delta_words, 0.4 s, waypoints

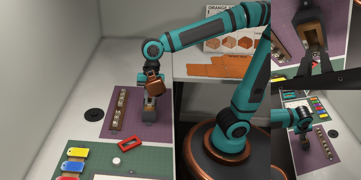R 54 643 807, -3 95 -31, 99 0 -11, 17. Camera 735, -1 58 81, 100 1 0

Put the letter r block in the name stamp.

R down 3 near 1 tipaway 0 close 6
